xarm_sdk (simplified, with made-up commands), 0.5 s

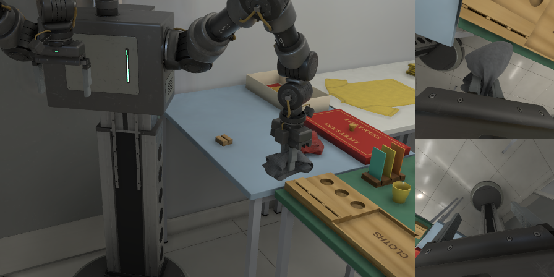R 315 -36 380, 0 0 -100, 0 -100 0, 110. L 213 543 169, 0 0 -100, 73 68 0, 15. Base. Camera 1443 472 822, -89 -11 -43, -14 99 3
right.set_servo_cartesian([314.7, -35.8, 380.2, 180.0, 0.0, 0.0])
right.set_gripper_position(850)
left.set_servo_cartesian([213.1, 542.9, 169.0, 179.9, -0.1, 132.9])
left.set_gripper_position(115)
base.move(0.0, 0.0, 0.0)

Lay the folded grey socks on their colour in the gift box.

right.set_servo_cartesian([314.5, -35.9, 380.2, 180.0, 0.0, 0.0])
left.set_servo_cartesian([213.0, 542.9, 169.1, 179.9, -0.1, 132.7])
left.set_gripper_position(64)
base.move(-18.4, 0.0, 0.0)
